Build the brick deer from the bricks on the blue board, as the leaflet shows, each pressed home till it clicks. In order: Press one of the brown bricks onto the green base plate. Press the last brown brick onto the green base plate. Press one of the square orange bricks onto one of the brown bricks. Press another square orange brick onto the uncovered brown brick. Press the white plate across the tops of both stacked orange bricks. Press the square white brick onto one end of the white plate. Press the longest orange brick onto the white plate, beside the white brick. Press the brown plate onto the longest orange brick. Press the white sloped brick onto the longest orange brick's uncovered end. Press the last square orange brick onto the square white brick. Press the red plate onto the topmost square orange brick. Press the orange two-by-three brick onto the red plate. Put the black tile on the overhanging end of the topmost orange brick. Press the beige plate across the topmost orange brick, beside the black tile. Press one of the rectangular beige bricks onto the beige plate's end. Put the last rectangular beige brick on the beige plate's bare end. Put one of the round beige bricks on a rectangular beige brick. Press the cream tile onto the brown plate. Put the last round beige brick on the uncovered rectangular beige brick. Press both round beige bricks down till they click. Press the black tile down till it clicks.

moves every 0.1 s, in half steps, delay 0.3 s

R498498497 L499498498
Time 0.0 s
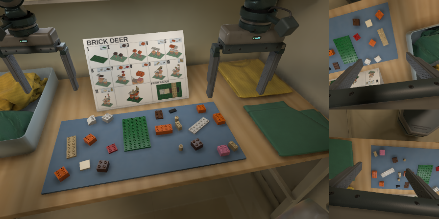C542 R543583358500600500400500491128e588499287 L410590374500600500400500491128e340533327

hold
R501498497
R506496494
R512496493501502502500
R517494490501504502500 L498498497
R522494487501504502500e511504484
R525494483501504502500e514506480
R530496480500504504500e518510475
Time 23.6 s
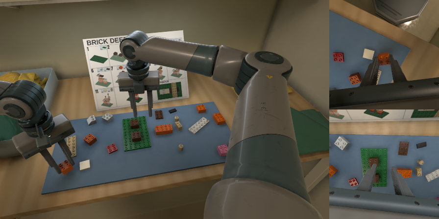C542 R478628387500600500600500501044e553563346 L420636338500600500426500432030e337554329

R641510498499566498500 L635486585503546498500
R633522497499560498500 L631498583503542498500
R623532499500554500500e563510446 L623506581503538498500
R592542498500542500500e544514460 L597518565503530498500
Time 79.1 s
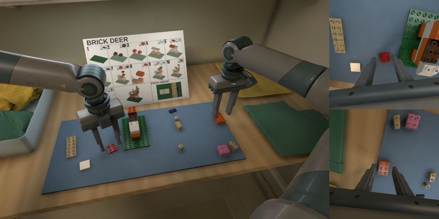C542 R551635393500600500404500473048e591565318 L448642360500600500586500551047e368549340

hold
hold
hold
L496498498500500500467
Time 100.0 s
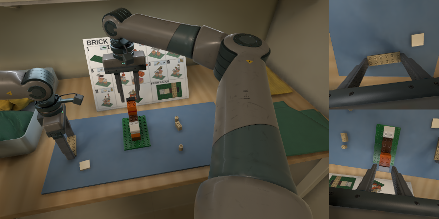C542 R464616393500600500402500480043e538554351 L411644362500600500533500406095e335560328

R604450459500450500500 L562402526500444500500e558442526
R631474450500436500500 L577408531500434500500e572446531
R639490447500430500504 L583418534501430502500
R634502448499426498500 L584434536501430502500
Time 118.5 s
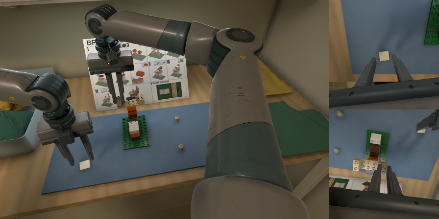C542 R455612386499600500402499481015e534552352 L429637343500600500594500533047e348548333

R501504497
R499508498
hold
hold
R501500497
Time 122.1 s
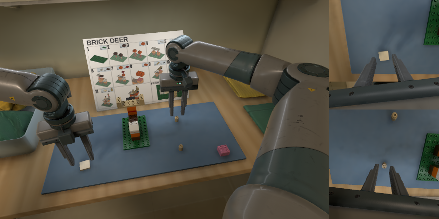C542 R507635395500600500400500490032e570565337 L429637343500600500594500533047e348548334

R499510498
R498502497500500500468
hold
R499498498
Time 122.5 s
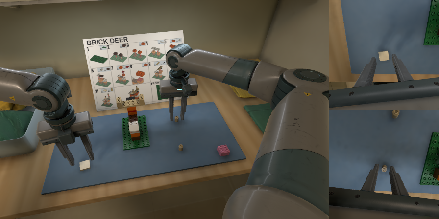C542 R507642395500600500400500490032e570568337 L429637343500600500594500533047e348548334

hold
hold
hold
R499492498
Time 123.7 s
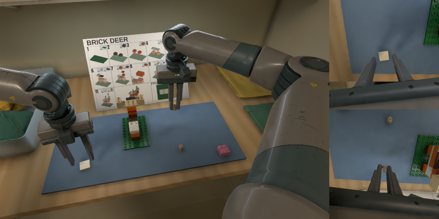C542 R504624394499600500401500488015e569561337 L429637343500600500594500533047e348548334

R391424477500492500500
R388456476500494500500
R413498480500494500500
R448528487
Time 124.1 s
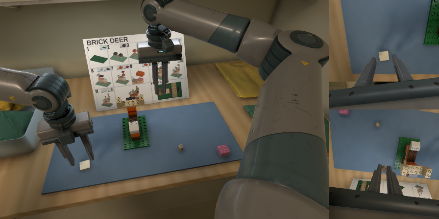C542 R489604391500600500401500483015e560550342 L429637343500600500594500533047e348547334

R477532493
hold
hold
hold
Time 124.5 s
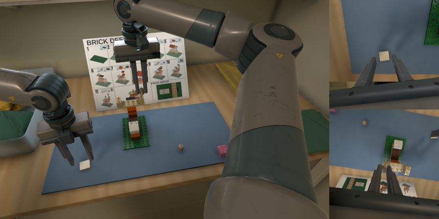C542 R475604388501600500402501481015e549548347 L429637343500600500594500533047e348547334

hold
R501504502
R504510502
R505510497e500500500
R503504489
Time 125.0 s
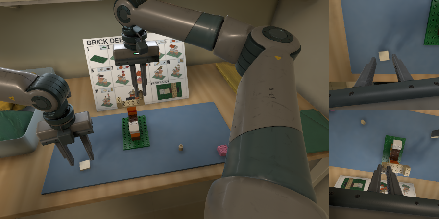C542 R475605388500600500402500480015e549550347 L429637343500600500594500533047e348547334

R499500494
R496500505
R497500502
R498498492
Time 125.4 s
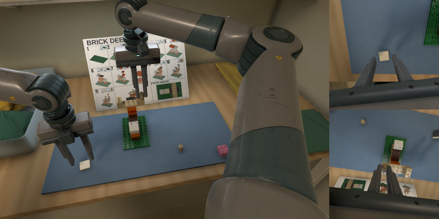C542 R475607387500600500402500480015e549549347 L429637343500600500594500533047e348548334

R498500497
R495500503
R497500499
R497500490
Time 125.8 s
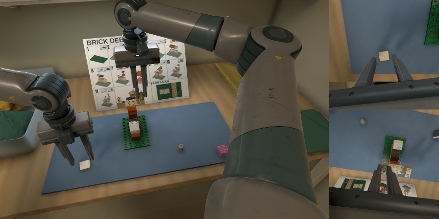C542 R475607388500600500402500480015e549549347 L429637343500600500594500533047e348548333

R498500492
R499500498
R498502501
R500502500
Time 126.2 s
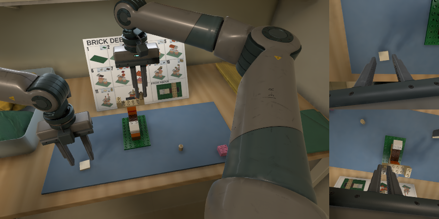C542 R475607388500600501402500480015e549549347 L429637343500600500594500533047e348548334

R499502498
hold
hold
R499504498
hold
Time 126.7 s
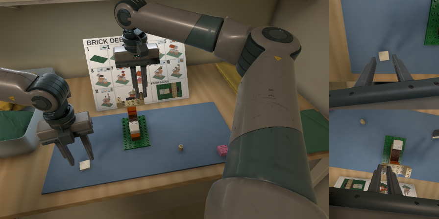C542 R475607388500600500402500480015e549550347 L429637343500600500594500533047e348548333

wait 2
L497524499
L497544499
L497546499
L497530499
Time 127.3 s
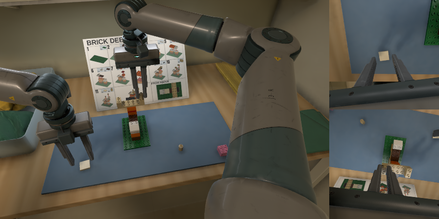C542 R475608388500600500402500480015e549550347 L429637343500600500594500533047e348548334

hold
hold
hold
L501498497500502500485
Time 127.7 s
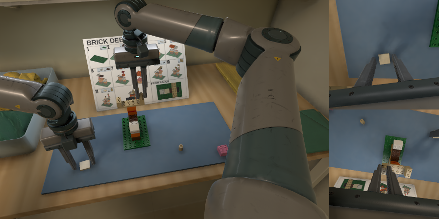C542 R475608388500600500402500480015e549550347 L429644343500600500594500533047e348553334

hold
hold
hold
R499500498500500500513 L500498500500500500468
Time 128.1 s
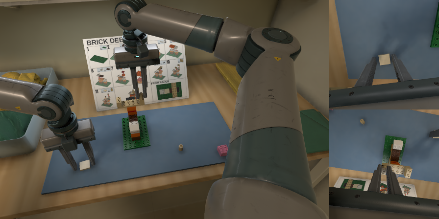C542 R475608388500600500402500480015e549550347 L429644343500600500594500533033e348553334

hold
R499500498 L499500498
hold
R501492497
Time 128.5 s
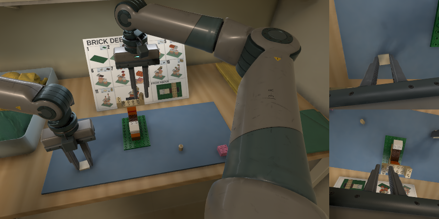C542 R475608388500600500402500480028e549550347 L429644343500600500595500533031e348553334

R501464497 L499498498
R507436491
R533432469500502500500
R565454440500504500500 L499492498
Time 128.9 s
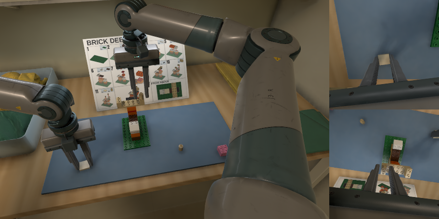C542 R475608388500600500402500480028e549550347 L429644343500600500595500533031e348553334

R589492423500506500500 L504466500
R597526417500506500504e604516445 L509432504
R593556419498506501500 L526404520500502500500
R587578423498508501500 L542392535500506500500e541434506
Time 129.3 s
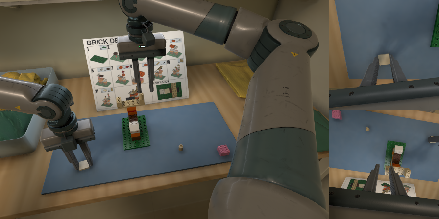C542 R482598382500600501402500482028e554546344 L429644343500600500595500533031e348553334

R576596432497508499500 L562396554500508500500
R567606441497508499500 L577408566500510500500
R555610451497506499500 L587426576500508500500
R544608460 L595440581502508499500
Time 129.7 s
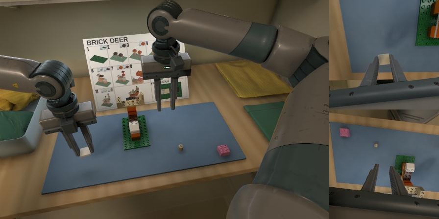C542 R498608369500600501401500486032e573550334 L434628347500600500595500531031e350544334

R528594472500504500500 L600460585502508499500
R517574481 L601478587502510499500
R507544489 L593504582503508501500
L583528572504506500500
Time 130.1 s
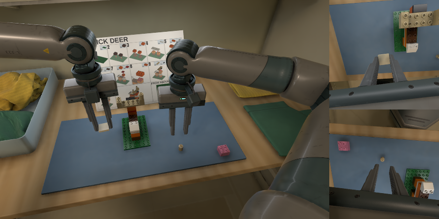C542 R508627361500600500401500489032e584560326 L449615361500600499597501526031e366537338

L554548547504504500500
R498498497 L526556524
L504542507
L498522501
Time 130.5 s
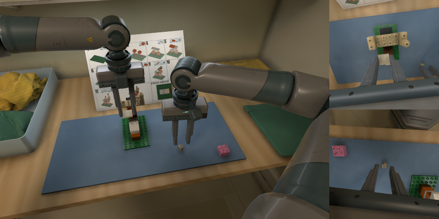C542 R509635359500600500400500490032e586565323 L465616375499600499598501521031e386540341

hold
hold
hold
hold
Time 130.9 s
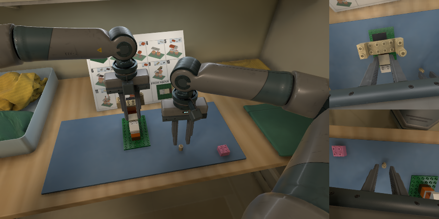C542 R509635359500600500400500490032e586565323 L467623377500600500598500521031e390545342

hold
L496498498
L495498496
hold
L496498498
hold
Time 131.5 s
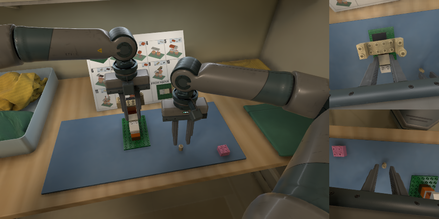C542 R509635359500600500400500490032e586565323 L467623377500600500598500521031e390545342

hold
L498502497
L498506497
L499506494
L498504492
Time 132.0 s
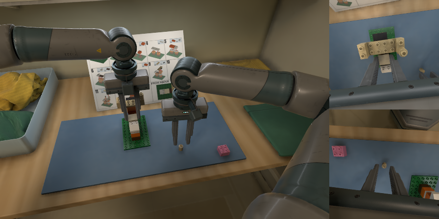C542 R509635359500600500400500490032e586565323 L467623377500600500598500521031e390545342

L498500489
L501502490
L501502495
L503502501
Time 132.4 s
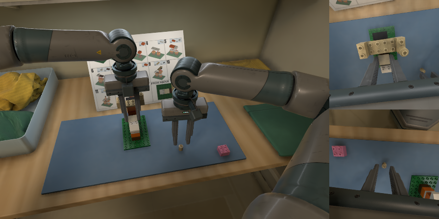C542 R509635359500600500400500490032e586565323 L467624376500600500598500521031e390546342

L501502502
L498504504500500500500
L497506502
L496508498
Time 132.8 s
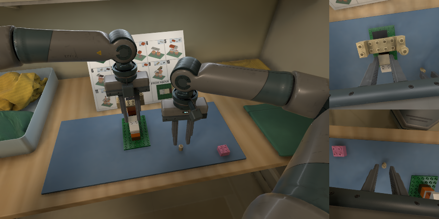C542 R509635359500600500400500490032e586565323 L467624376499600500598501521031e390546342

L496514498
L496518498
L496518498
hold
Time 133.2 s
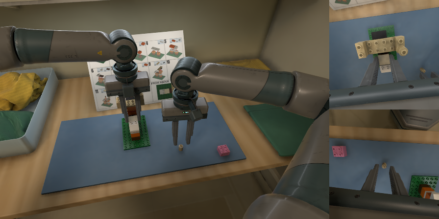C542 R509635359500600500400500490032e586565323 L467624376499600500598501521031e390546343

L496506498
L496500498
L496498498
hold
hold
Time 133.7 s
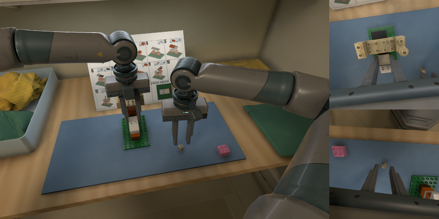C542 R509635359500600500400500490032e586565323 L467625376500600500598500521031e390547343

L497498502
L496498505
L495498503
L495500499500500500500
L497500495
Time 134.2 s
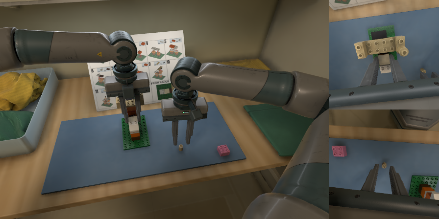C542 R509635359500600500400500490032e586565323 L467625376499600500598501521031e390546343

L500500496
L502500496
L502500499
L500502500
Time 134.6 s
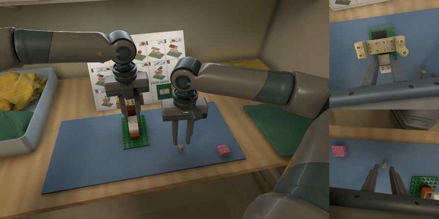C542 R509635359500600500400500490032e586565323 L467625377500600500598500520031e389546343

L498502501
L498506501
L499512498
L499518498
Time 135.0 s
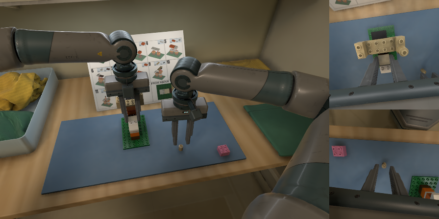C542 R509635359500600500400500490032e586565323 L467625377499600500598501520031e390547343

L499524498
hold
hold
L499514498
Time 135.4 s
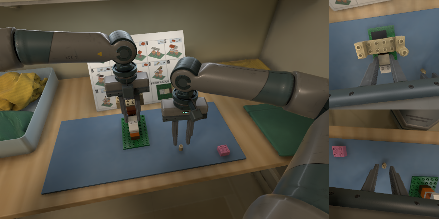C542 R509635359500600500400500490032e586565323 L467625377499600500598501521031e390547343

L499506498
L499504498
hold
hold
L497502502
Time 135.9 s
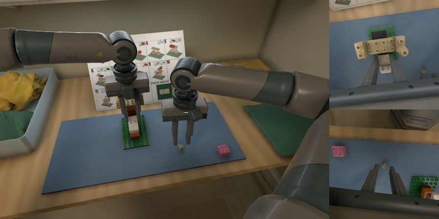C542 R509635359500600500400500490032e586565323 L467625377499600500598501521031e390547343

L494498506
L491498505
L492498498
L498498492
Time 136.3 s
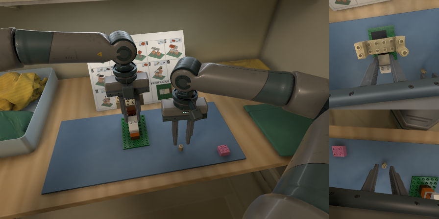C542 R509635359500600500400500490032e586565323 L467625377499600500598501520031e390547343

L501498490
L504500495
L504500500
L502500503
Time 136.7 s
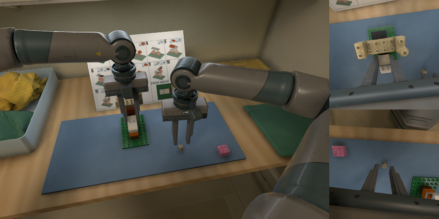C542 R509635359500600500400500490032e586565323 L466625377499600500598501521031e389547343

L499500505
L494500501
L493500497
L496500493
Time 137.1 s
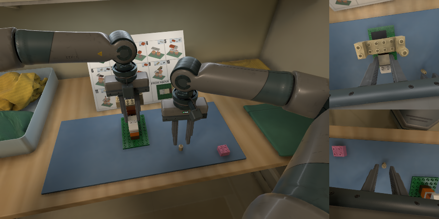C542 R509635359500600500400500490032e586565323 L467625377499600500598501521031e390547343

L498500492
L501500495
L502500499
L500502500
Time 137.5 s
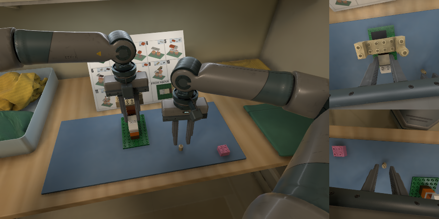C542 R509635359500600500400500490032e586565323 L466625377500600500598500521031e389547343

L498502501
L497506499
L497512499
L497520499
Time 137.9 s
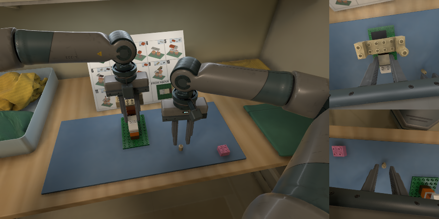C542 R509635359500600500400500490032e586565323 L466625377499600500598501521031e390547343

L499526498
L499528498
L499526498
L499516498
L499506498
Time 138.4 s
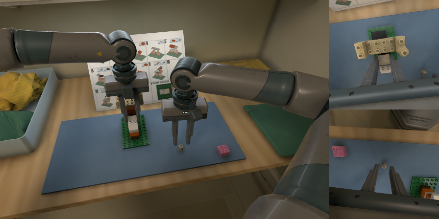C542 R509635359500600500400500490032e586565323 L466625377499600500598501521031e390547343

L499504498
hold
hold
L499504498500500500513
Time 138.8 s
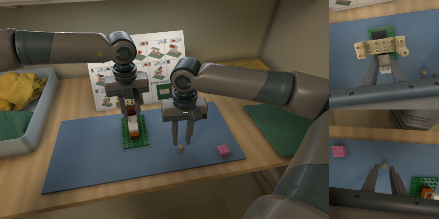C542 R509635359500600500400500490032e586565323 L466626377499600500598501521031e390547343

hold
hold
hold
L496492498
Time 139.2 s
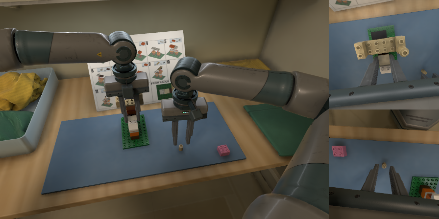C542 R509635359500600500400500490032e586565323 L466626377499600500598501521043e390547343

L496478498
L496464498
hold
L497488495499500498500
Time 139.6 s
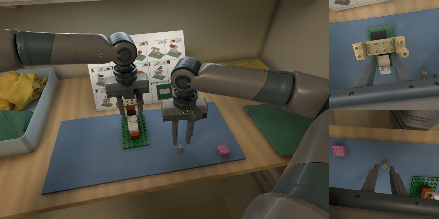C542 R509635359500600500400500490032e586565323 L466626377499600500598501521044e390547343

hold
L496502498
hold
L498500497500500500460
